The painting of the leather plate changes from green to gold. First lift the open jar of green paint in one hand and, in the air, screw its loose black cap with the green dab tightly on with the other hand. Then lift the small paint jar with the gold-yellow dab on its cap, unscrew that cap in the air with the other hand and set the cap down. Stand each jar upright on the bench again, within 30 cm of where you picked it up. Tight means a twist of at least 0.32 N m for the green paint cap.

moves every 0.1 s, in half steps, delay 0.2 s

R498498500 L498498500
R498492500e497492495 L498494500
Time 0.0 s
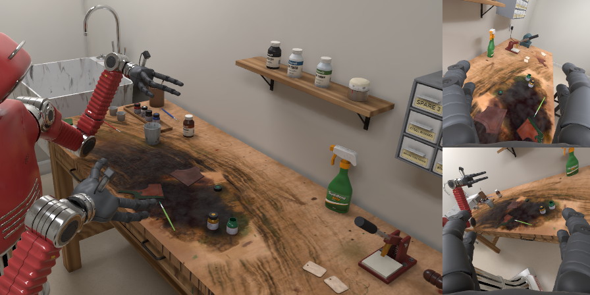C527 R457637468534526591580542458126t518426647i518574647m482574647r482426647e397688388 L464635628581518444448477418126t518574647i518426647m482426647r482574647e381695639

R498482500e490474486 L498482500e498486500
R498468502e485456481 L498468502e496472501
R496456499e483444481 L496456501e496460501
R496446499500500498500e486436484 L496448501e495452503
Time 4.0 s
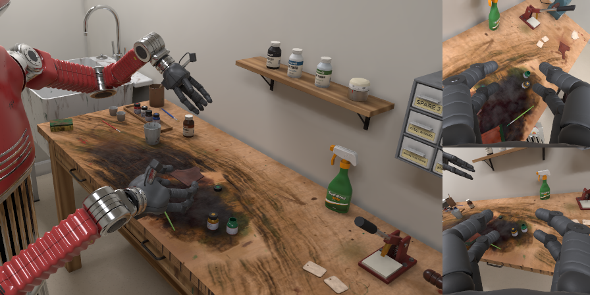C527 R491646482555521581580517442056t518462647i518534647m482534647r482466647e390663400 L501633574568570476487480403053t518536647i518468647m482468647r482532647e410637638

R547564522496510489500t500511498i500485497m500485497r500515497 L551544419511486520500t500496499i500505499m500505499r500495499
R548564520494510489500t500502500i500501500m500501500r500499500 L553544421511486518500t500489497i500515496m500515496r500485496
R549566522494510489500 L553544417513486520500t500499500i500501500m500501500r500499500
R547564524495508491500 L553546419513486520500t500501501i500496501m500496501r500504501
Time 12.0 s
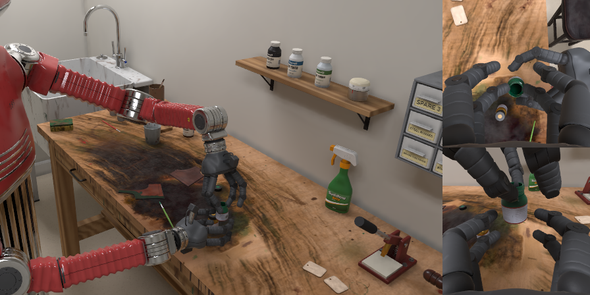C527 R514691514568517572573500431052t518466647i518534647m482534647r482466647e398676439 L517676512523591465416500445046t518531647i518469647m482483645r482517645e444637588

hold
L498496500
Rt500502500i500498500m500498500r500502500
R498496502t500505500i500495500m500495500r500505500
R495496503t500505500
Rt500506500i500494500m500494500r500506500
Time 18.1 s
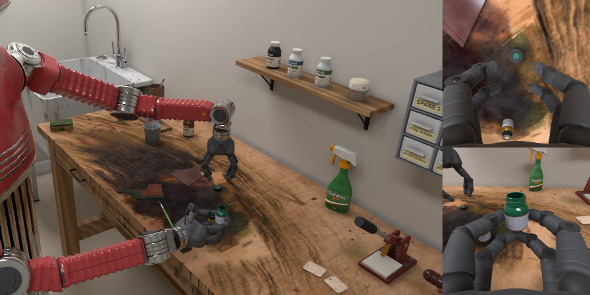C527 R513691514568517572573500431026t518480646i518522646m482505645r482496645e398676439 L513699595500600500600500503047t518531647i518469647m482470646r482531647e432643611

L498540498t500497499i500503499m500503499r500497499
L498540498t500501500i500499500m500499500r500502500
L498536500t500503501
L498526502m500497501
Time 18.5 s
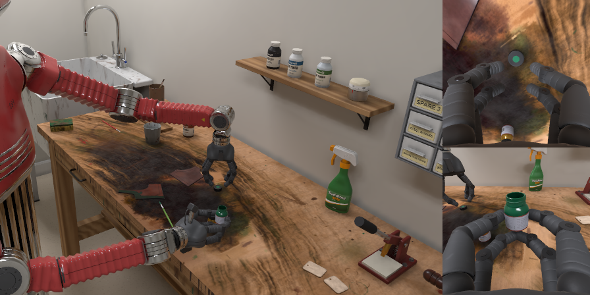C527 R513691514568517572573500431026t518480646i518522646m482505645r482496645e398676439 L513708595500600500600500502040t518529646i518473646m482473646r482527646e432645609

L498522500
L498520500
L498512500
hold
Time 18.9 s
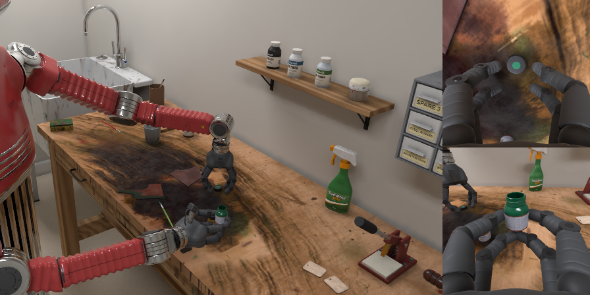C527 R513691514568517572573500431026t518480646i518522646m482505645r482496645e398676439 L513713595500600500600500502043t518530647i518471646m482471646r482529646e432646607

hold
L498498502t500497500i500503500m500503500r500497500
L497498504t500495500i500504500m500504500r500496500
Lt500495500i500504500m500504500
Lt500495500i500504500m500504500r500496500
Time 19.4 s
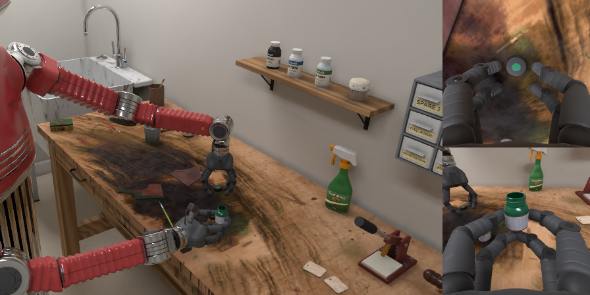C527 R513691514568517572573500431026t518480646i518522646m482505645r482496645e398676439 L513713595500600500600500502037t518526647i518473646m482474646r482527646e432646607

Lt500495500i500504500m500504500r500496500
L498498500t500495500i500504500m500504500r500496500
Lt500495500i500504500m500504500r500496500
Lt500501500i500499500m500504500r500496500
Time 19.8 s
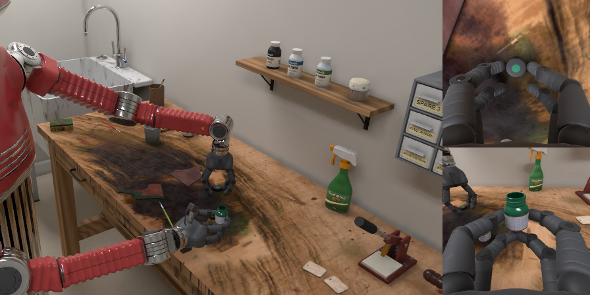C527 R513691514568517572573500431026t518480646i518522646m482505645r482496645e398676439 L513713595500600500600500502029t518521647i518476646m482477646r482524646e432646607

Lt500501500m500504500r500496500
Lm500504500r500496500
Lm500504500r500496500
Lm500504500r500496500
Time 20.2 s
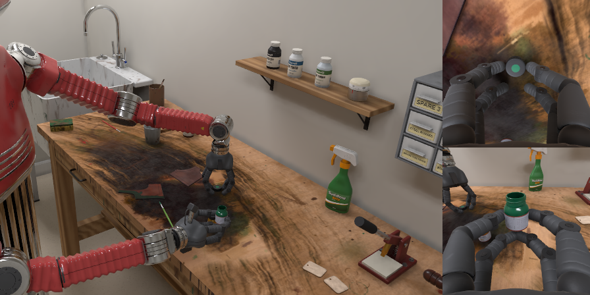C527 R513691514568517572573500431026t518480646i518522646m482505645r482496645e398676439 L513713595500600500600500502030t518521647i518476646m482482646r482519646e432646607

Lm500504500r500496500
Lm500504500r500496500
Lm500504500r500496500
Lm500504500r500496500
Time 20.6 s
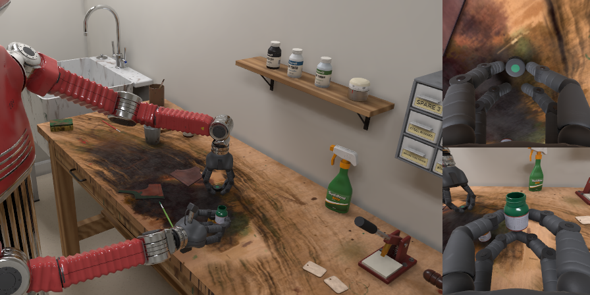C527 R513691514568517572573500431026t518480646i518522646m482505645r482496645e398676439 L513713595500600500600500502030t518521647i518476646m482487646r482514646e432646608

Lm500504500r500496500
Lm500504500r500496500
Lm500504500r500496500
L498496500m500504500r500496500
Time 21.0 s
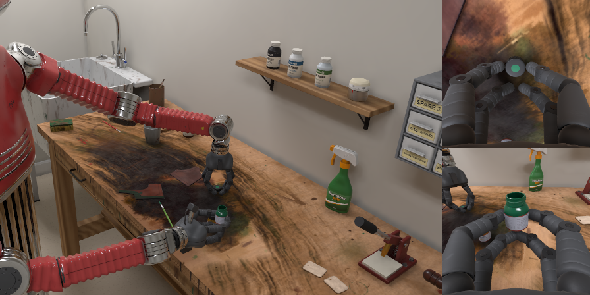C527 R513691514568517572573500431026t518480646i518522646m482505645r482496645e398676439 L513713595500600500600500502030t518521647i518476646m482491646r482510646e432646608

L498482500500496500500m500504500r500496500
L500464500500490500500r500496500
L502446500500486500500t500487496i500517495m500516492r500484492
L503436496500482500500t500498500i500501501m500502500r500498500e505490505
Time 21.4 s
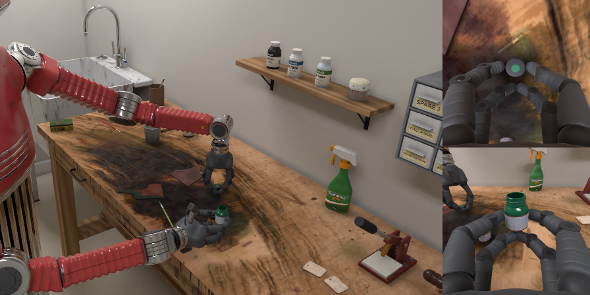C527 R513691514568517572573500431026t518480646i518522646m482505645r482496645e398676439 L513709595500600500600500507030t518521647i518476646m482494647r482507647e432646608

L504436490500476500500t500497499i500504499m500506498r500494498
L503438480500470500500t500485494i500522492m500522488r500478488
L503442458500458500500t500473487i500538480m500537474r500463474
L502446436500444500500t500469483i500543475m500541466r500458467
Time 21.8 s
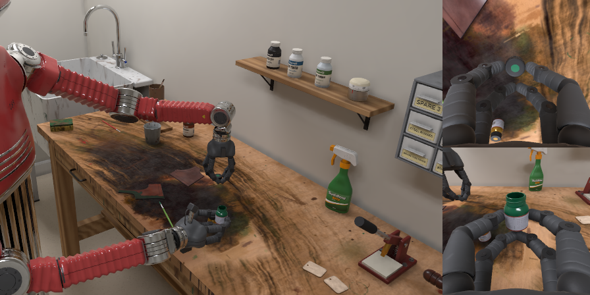C527 R513691515568517572573500431026t518480646i518522646m482505645r482496645e398677439 L514698593500600500597500522026t518519646i518477646m482495647r482506647e433643609

L503450415500432500500m500540467e524490463
L504450408500424500500m500541467e528480462
L505452406500422500500e531474460
L503450403500420500500e531472454
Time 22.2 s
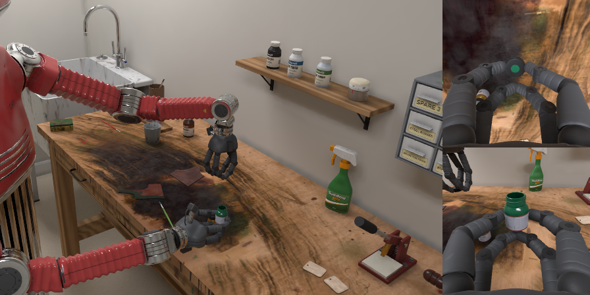C527 R513691514568517572573500431026t518480646i518522646m482505645r482496645e398676439 L515687577500600501577499564024t518518646i518478646m482496646r482505646e438641602

L503450401500420500500e530470452
L504450399498420500500e531468446
L503452405498422500500e529466444
L503450403498420500500e528462440
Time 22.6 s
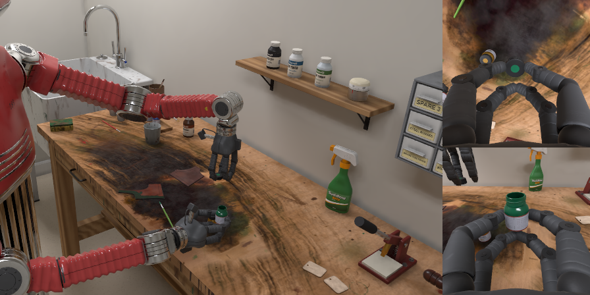C527 R513691514568517572573500431026t518480646i518522646m482505645r482496645e398677439 L516678557500600501530499595024t518518645i518478646m482496646r482505646e444635593

L503450401500420500500e527458433
L503454405500424500500
L503460415498432500500
L502470425498440500500
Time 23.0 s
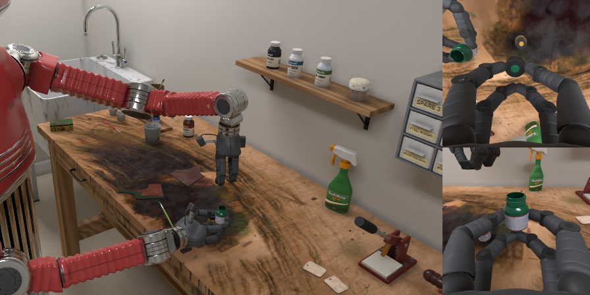C527 R513691514568517572573500431026t518480646i518522646m482505645r482496645e398677439 L517668536500600501474499597023t518518645i518478646m482496646r482505646e449627579

L501488443500456500500
L500506460500472498500
L498520471500482498500
L496528475500486500500
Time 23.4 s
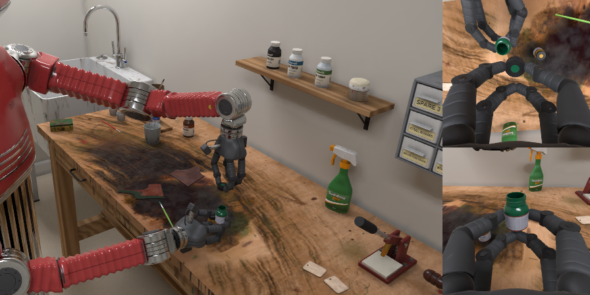C527 R513691514568517572573500431026t518480646i518522646m482505645r482496645e398677439 L518666523500600500443500582023t518518645i518478646m482496646r482505646e450624567

L498528475500488500500
L497526479500490500500
L498514489
hold
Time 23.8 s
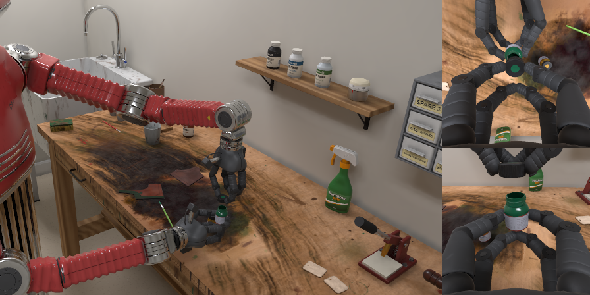C527 R513691514568517572573500431026t518480646i518522646m482505645r482496645e398677439 L518672519500600501436499577023t518518645i518478646m482496646r482505646e449625562

L498496500
hold
L498498500
L500506502
L499512504498500498500
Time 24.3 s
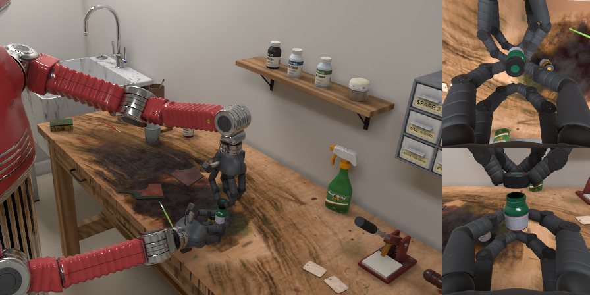C527 R513691514568517572573500431026t518480646i518522646m482505645r482496645e398677439 L518673518500600500436499577023t518518645i518478646m482496646r482505646e449626562

L499512504
L497510504
L498508502
L498508500
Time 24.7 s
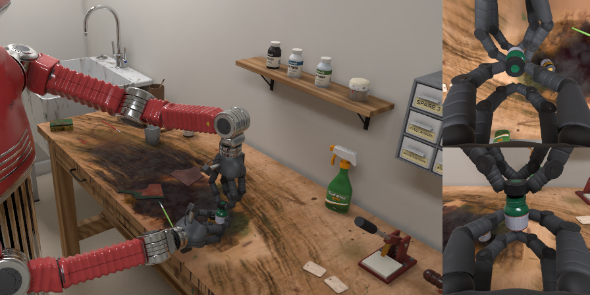C527 R513691515568517572573500431026t518480646i518522646m482505645r482496645e398677439 L518675519501600500436501577023t518518645i518478646m482496646r482505646e449627563

L498508500
L498508500
hold
Rt501531485i500455473
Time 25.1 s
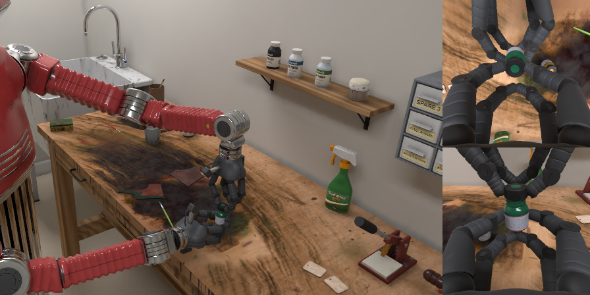C527 R513691514568518571573500431026t518480646i518522646m482505645r482496645e398677439 L518677519501600500436501577023t518517645i518478645m482496646r482505646e449628563

hold
Lt500472486i500543475
hold
L498498500
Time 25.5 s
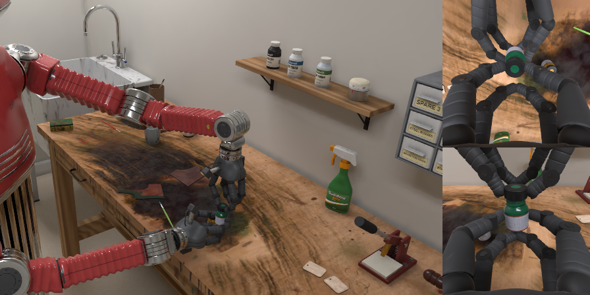C527 R513691514568518571573500431026t518480646i518522646m482505645r482496645e398677439 L518677519500600500436500577023t518517645i518478645m482496646r482505646e449628563

L498494500
L498492502
L498492502
hold
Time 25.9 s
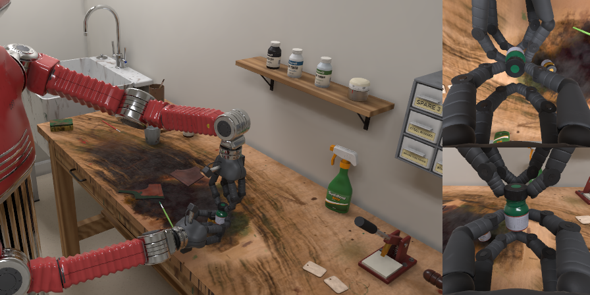C527 R513691515568517572573500431026t519480646i518522646m482505645r482496645e398677439 L518676519500600500436500577023t518517645i518478645m482496646r482505646e449627563

hold
hold
L498498502
L499498504
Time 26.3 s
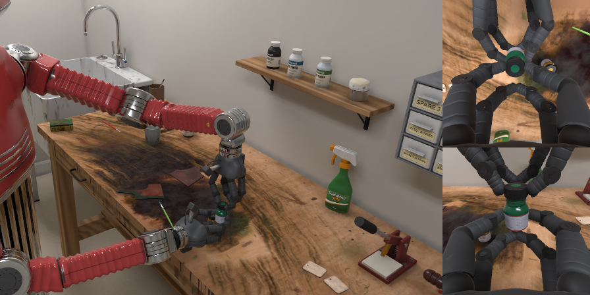C527 R513691515568517572573500431026t519480646i518522646m482505645r482496645e398677439 L518676519501600500436501577023t518518645i518478645m482496646r482505646e449627563

hold
L498498502
L498500502
L498502502
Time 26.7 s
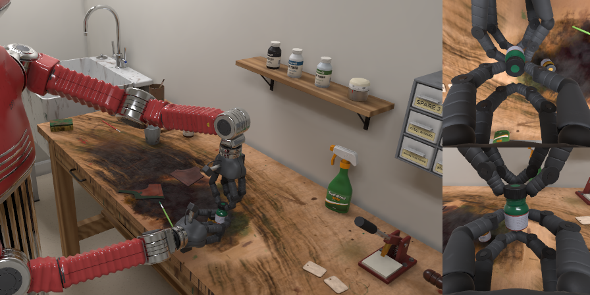C527 R513691515568517572573500431026t519480646i518522646m482505645r482496645e398677439 L518676519501600500436501577023t518518646i518478645m482496646r482505646e449628563

L498504502
L498504500
L498504500
hold
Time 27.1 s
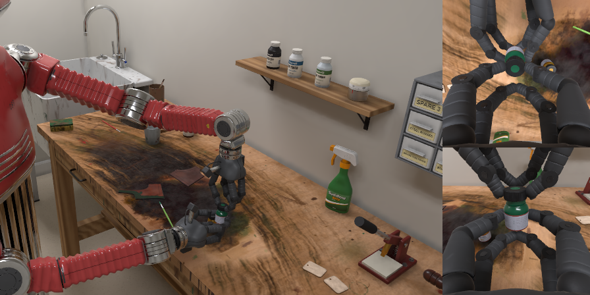C527 R513691515568517572573500431026t519479646i518522646m482505645r482496645e398677439 L518678519501600500436501577023t518518646i518478645m482496646r482505646e449628563

L498500502
hold
hold
L500500498502518500500
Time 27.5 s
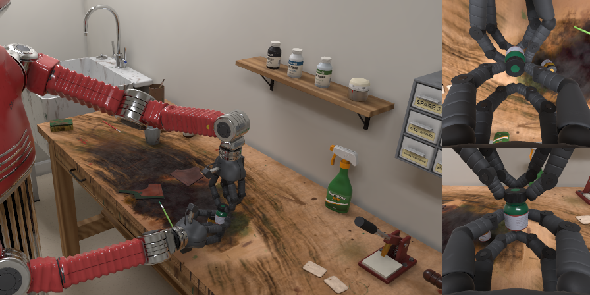C527 R513691515568517572573500431026t519479646i518522646m482505645r482496645e398677439 L518678520501600500436501577023t518518646i518478645m482496646r482505646e449628563

L501500494502542500500
L502498490500568500500
L502500488500586500500
L500500488500594500500
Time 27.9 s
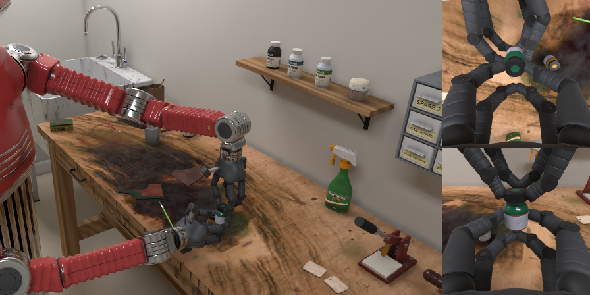C527 R513691514568517572573500431026t519479646i518521646m482505645r482496645e398677439 L519678518500600500459500591023t519518646i518478645m482496646r482505646e449626562

L498498486500596500500
L498498486500600498500
L496500487502598498500
L492500489502596498500
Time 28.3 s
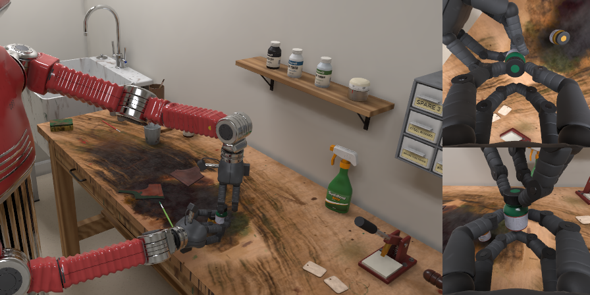C527 R513691515568517572573500431026t519479646i518521646m482505645r482496645e398677439 L519678515500600499526500596023t519518646i518478645m482496646r482505646e450623560

L490498488500598500500
L489498492500596500500e500506502
Rt499532484i501456474 L487498494500598500500
L485500494500596500500
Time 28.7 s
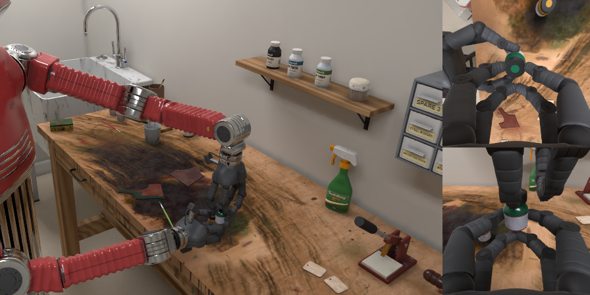C527 R513691515568517572573500431026t519479646i518521646m482505645r482496645e398677439 L517678513500600500587500550023t518518646i518478645m482496646r482505646e450623560

L485498496500596498500
L486498500500598498500
L484498501500598500500
L485498504500598500500
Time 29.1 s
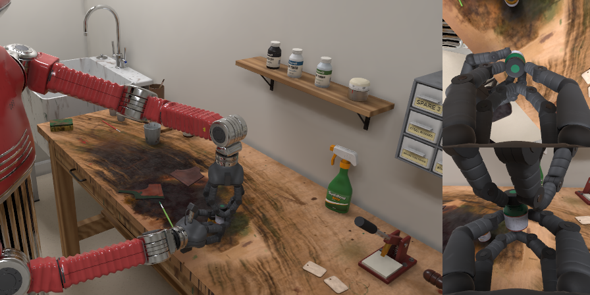C527 R513691514568517571573500431026t518479646i518521646m482505645r482496645e398677439 L515678512501600500600499491023t518518646i518478645m482496646r482505646e450623563

L485498506500596500500
L487496508500596500500
L488496510500596500500
L490496511500598500500
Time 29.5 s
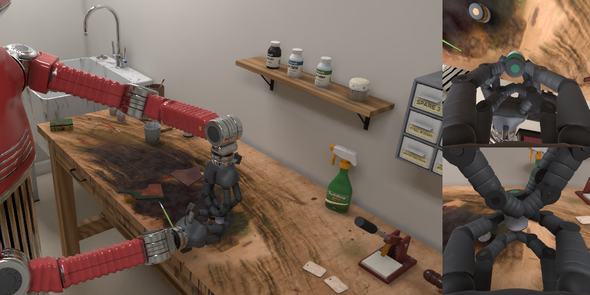C527 R513691515568517572573500431026t518479646i518521646m482505645r482496645e398677439 L512678513501600500570500429023t518518646i518478646m482496646r482505646e450623568

L492498513500598500500e499502518
L494496515500598500500
L496496515502594500500
L499496516502596500500
